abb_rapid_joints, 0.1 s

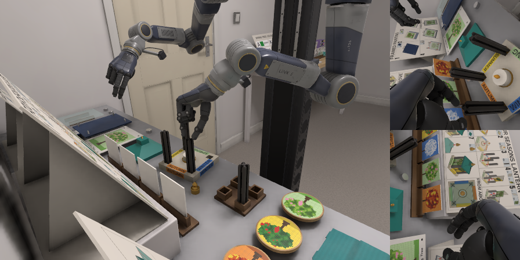R joints -72 -50 84 111 65 -52 -58, 431 -363 989, 38 -27 -88, 67 74 6, 22, tips 15 28 124, 24 65 125, 6 65 125, -10 40 66, -21 39 59. L joints -16 5 -14 104 18 -68 -62, 421 -33 927, 44 5 -90, -12 99 0, 11, tips 15 -29 124, 15 -65 126, 7 -45 63, -10 -43 56, -22 -42 51. Torso joints 684. Base. Camera 814 391 1204, -63 -65 -42, -69 72 -6
T_ROB_R: MoveAbsJ [-72.0,-50.4,83.7,111.0,65.2,-52.3,-58.2], vmax, fine, tool0;
T_ROB_R: g_MoveTo 22.2;
T_ROB_R: Set_thumb [15.1,28.1,123.9];
T_ROB_R: Set_index [23.7,65.3,125.0];
T_ROB_R: Set_middle [6.5,65.2,125.3];
T_ROB_R: Set_ring [-9.6,40.0,66.1];
T_ROB_R: Set_little [-21.4,39.3,59.4];
T_ROB_L: MoveAbsJ [-16.0,5.3,-14.2,103.8,17.9,-67.6,-61.7], vmax, fine, tool0;
T_ROB_L: g_MoveTo 10.6;
T_ROB_L: Set_thumb [14.9,-29.1,124.4];
T_ROB_L: Set_index [15.5,-64.7,125.6];
T_ROB_L: Set_middle [6.6,-44.7,62.7];
T_ROB_L: Set_ring [-10.0,-42.9,55.8];
T_ROB_L: Set_little [-21.7,-41.8,50.6];
Set_torso [684.0];
Set_base [0.0,0.0,0.0];

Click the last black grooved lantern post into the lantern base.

T_ROB_R: MoveAbsJ [-72.0,-50.4,83.7,111.1,65.2,-52.3,-58.1], vmax, fine, tool0;
T_ROB_R: g_MoveTo 22.4;
T_ROB_R: Set_thumb [15.2,27.9,123.9];
T_ROB_R: Set_index [23.7,65.5,125.1];
T_ROB_R: Set_middle [6.5,65.3,125.1];
T_ROB_R: Set_ring [-9.7,40.1,66.1];
T_ROB_R: Set_little [-21.2,39.3,59.8];
T_ROB_L: MoveAbsJ [-10.8,4.1,-10.4,108.8,24.4,-74.7,-71.4], vmax, fine, tool0;
T_ROB_L: g_MoveTo 19.2;
T_ROB_L: Set_thumb [14.9,-22.0,124.4];
T_ROB_L: Set_index [14.5,-70.7,125.6];
T_ROB_L: Set_middle [6.6,-43.5,69.0];
T_ROB_L: Set_ring [-10.0,-41.2,61.6];
T_ROB_L: Set_little [-21.2,-40.1,55.3];
